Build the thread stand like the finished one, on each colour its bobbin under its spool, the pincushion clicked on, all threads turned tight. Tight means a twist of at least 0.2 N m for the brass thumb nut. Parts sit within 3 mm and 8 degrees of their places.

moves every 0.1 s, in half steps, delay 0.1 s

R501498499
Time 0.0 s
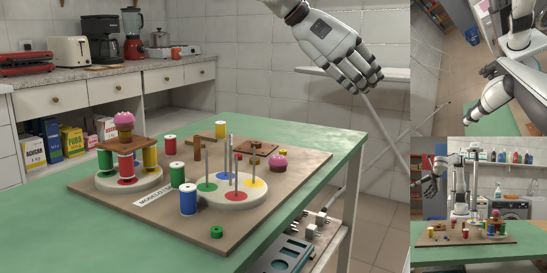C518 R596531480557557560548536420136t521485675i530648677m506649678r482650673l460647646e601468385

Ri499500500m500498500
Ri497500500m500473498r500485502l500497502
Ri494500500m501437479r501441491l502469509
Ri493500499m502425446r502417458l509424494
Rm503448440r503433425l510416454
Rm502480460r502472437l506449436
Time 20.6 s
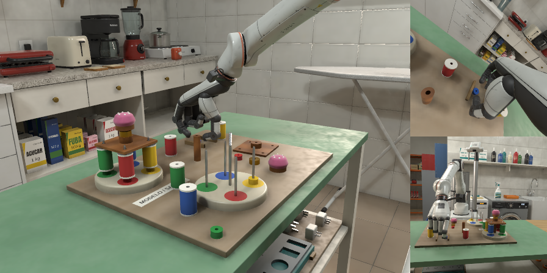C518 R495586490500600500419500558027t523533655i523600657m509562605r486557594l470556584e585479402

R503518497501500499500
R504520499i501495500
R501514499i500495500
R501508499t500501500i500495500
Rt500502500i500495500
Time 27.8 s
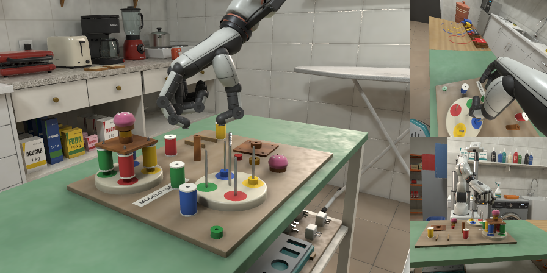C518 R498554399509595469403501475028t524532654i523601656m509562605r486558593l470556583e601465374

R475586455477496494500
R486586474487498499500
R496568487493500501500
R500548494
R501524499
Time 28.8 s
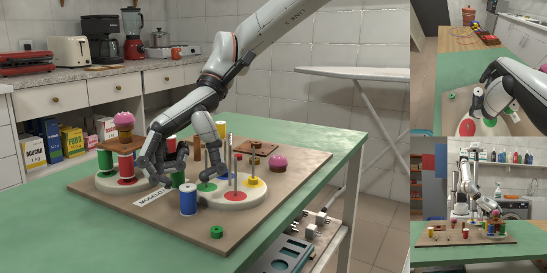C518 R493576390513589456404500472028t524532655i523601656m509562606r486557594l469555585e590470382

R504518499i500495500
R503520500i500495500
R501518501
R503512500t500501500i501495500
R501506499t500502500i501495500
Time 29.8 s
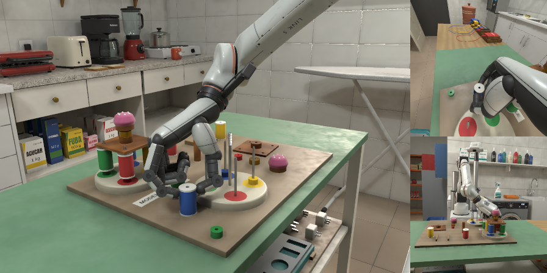C518 R493581390513589456404500472014t524541654i525590656m509562604r486557593l470555584e588470383

R503444503m500500495r500500496l501501496
R506414506t501507498i501493497m500500495r500500496l501501496
R513398518500504500500i501493498m500500496r500500496
R521400533500508500500m500500496r500501496l500501497
R532410553499512499500m500500496r500501496l500501497
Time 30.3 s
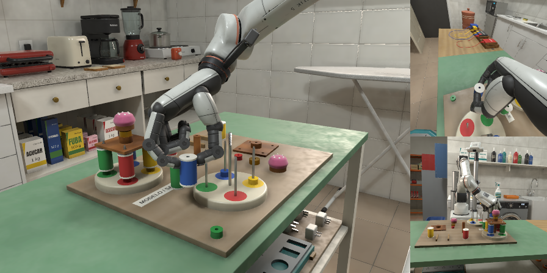C518 R495562393512589456403500474011t524542654i525588656m509561596r486557586l470557577e597467378

R541424567499514499500t501507498m500500496r499501496l500501497
R549450581499518499500m500501496r499501497l500501497
R553476588499520499500
R550506582499520499500m500502498r500502498l500501498
R543528570500516497500
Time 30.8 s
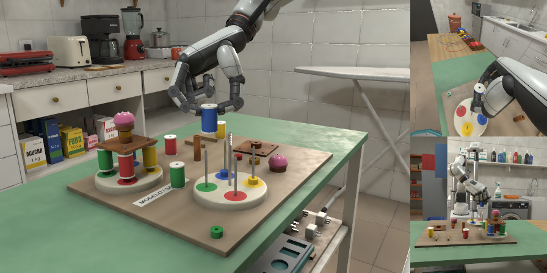C518 R506548413504589455400499490012t524542654i525588656m509563590r486558581l469559573e604465377

R528536543501510499500
R514534520501504499500r499502499
R506522506
hold
hold
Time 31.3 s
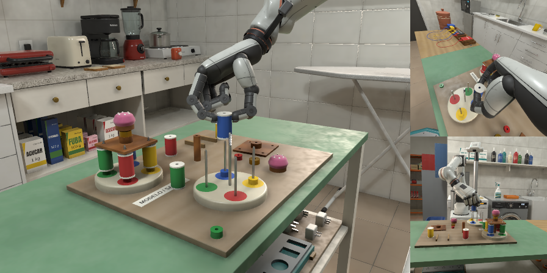C518 R511555421502589454400500497012t524542654i525588656m509564589r486561579l469560572e604466380

hold
R503502500501500501500
R504506499500500503500
R504506499
R503504500
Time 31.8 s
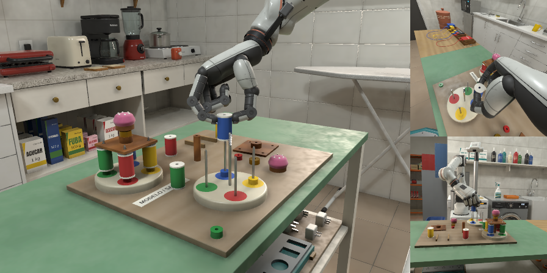C518 R511556421501589454400499497012t524542654i525588656m509564589r485561579l469560572e604466380

R501506499
R501508499
R501508499
R501508499
hold
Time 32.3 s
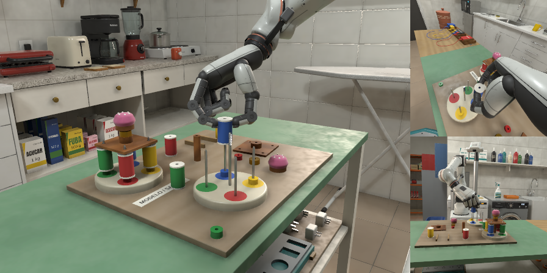C518 R511558421501589454400499497012t524542654i525588656m509564589r485561579l469560572e603466380

hold
R501498501
hold
R503502500
R501520499
R501542499
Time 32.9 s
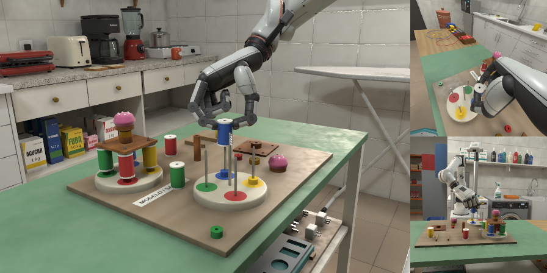C518 R512559421501589454400499497012t524542654i525588656m509564589r485561579l469560572e603466380

R501554499
R503554500
R503544500
R501530499
R501514499
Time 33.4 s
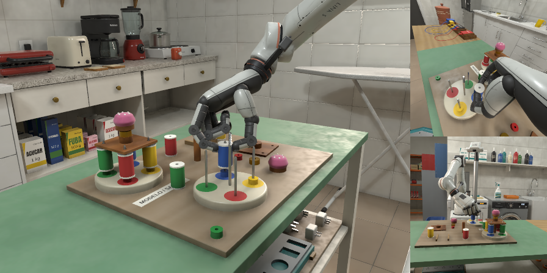C518 R512573421501589454400499497012t524542654i525588656m509564589r485561579l469560572e600468385

hold
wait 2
Rt501505499i501494498
Rt500502499i500498499
Rt500499500i500501500
R501494501t500499500i500501500
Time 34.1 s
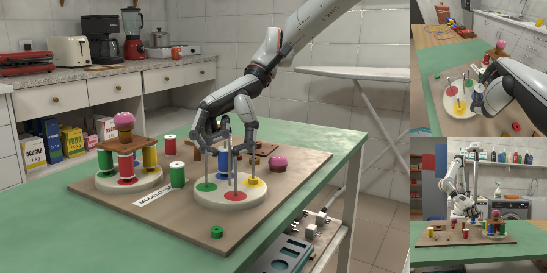C518 R512574421501589454400499497013t524542654i525589657m509564589r485561579l469560572e600468385

R499476507503498500500t500498500i500502500
R493460516507494501500t500498500i500502500
R480452539517486500500t499495500i499506500m500499502r500499502l500499502
R469458562524480502500t500497500m500499508
R463472573530476504500m500499508r500497508l501497507
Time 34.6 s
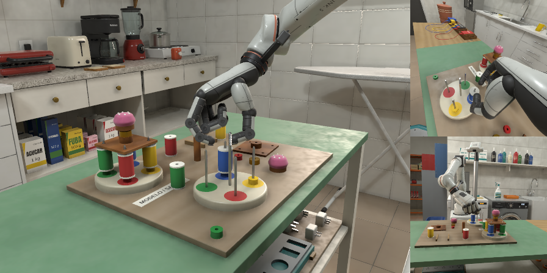C518 R509567426503592460400499491018t524538654i524593657m509563590r485561580l469559572e599468385

R461484578531474506500m500500509r500498506l501498504
R461496580532474507500m500499508l501498507
R463510579531474509500r500500503l501499506
R470522566527478510500m499500503
R477532554523484509500r500500503
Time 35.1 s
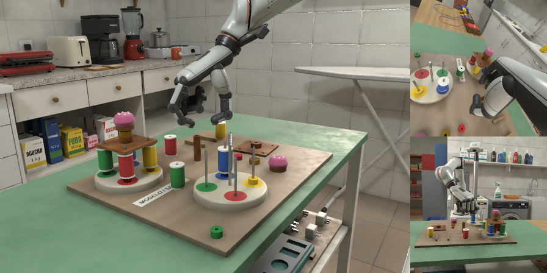C518 R499564449504599488405500467021t524537654i524596657m509561604r486558588l469556582e590474395

R487532532514490506500m500500501r500500503l501500501
R494528514507496504500r500500503
R501516504
Rr500499502
R501498499501500501500
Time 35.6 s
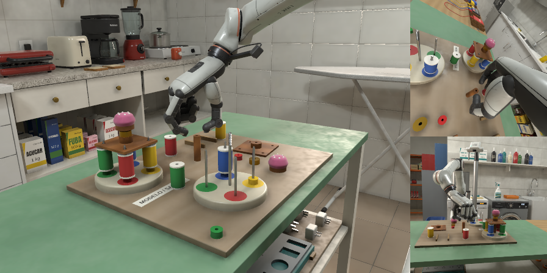C518 R495572458501600499409500459021t524537654i524597657m509562605r486558593l470555584e586477400

hold
Rt500503500i500497499
R501504499t501505500i501494499
R501510499i501495500
R501518499t500503500i500495500
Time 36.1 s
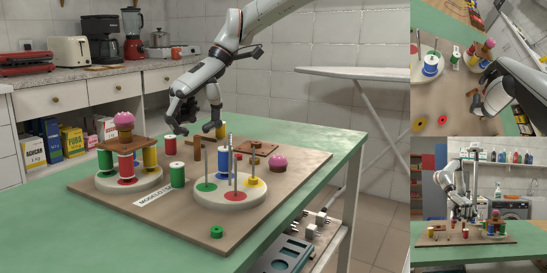C518 R495573458500600500409500459017t524539654i524594656m509562605r486557594l470555584e586477400

R501520499i501495500
R501518499t500502500i501495500
R501512499t500502500i501495500
Rt500503500i500495500
Rt500504500i500495500
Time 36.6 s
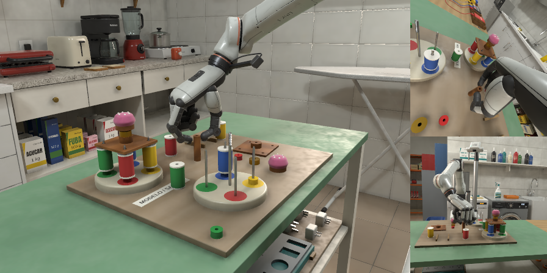C518 R495578457500600500409500459009t525543654i526586657m509562605r486557594l470555584e585478401

Rt500504500i500495500
Rt500504500i501495500
Rt500500499i500499499
Rt500503498i500497497m500500497r500501497l500500498
R503490500t501506497i501494496m500499495r500500496l501500496
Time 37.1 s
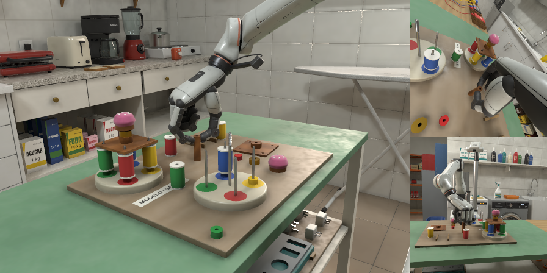C518 R495578457500600500409500459004t524546655i526581657m509561605r486557594l470555584e585478401

R501478499t501507497r500500496
R504450490500496500500t500507498i501493498m500500495r500500496l501501496
R510430476500492500500m500500495r500500496l501501496
R519422456500486500500i501493497m500500496r500501496
R524424437499480499500t501507498m500500496r500501496l500501497
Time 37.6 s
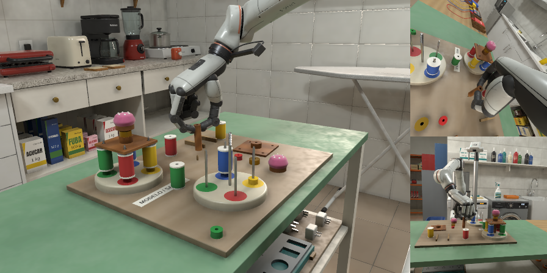C518 R496568455500600500410500457002t524548654i526580657m509561597r486557587l470556578e588476398

R529430427499478499500m500500496r500501496l500501497
R530436422499476499500m500500496r500501496l500501497
R532442415499472499500m500501497l500501497
R533448414497472497500m500502498r499502498
R534452410497472497500
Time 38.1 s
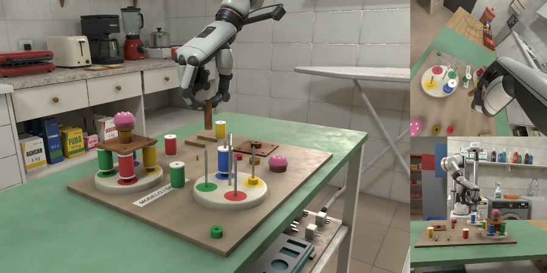C518 R503550436499600501421500439002t524548654i526580657m509561591r486558581l470558573e596469385

R536456411497472497500m500502498r499502499l500501499
R533470417497474497500
R527486428496478499500
R520506449496484499500
R511518472497490497500
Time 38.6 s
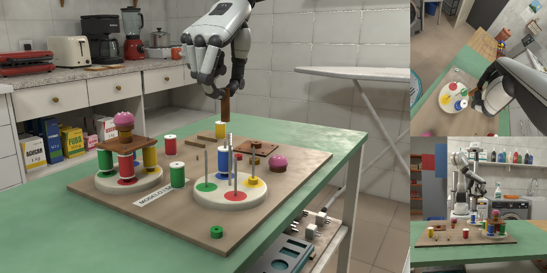C518 R511541414499600501438500422003t524548654i526580657m509564589r486560580l469559572e605465374

R506516489
hold
hold
hold
R503502500494500503500
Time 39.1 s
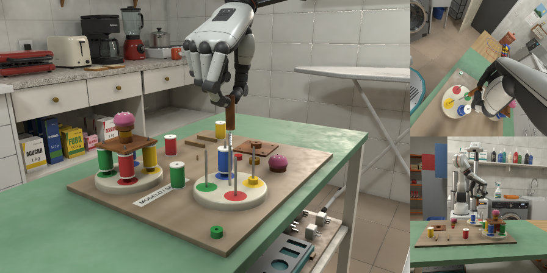C518 R512543410500600500442500419003t524548654i526580657m509564589r486560580l469559572e605465373

R503504500493500504500
R501506501496500504500
R500504500
R501506499
R503508500
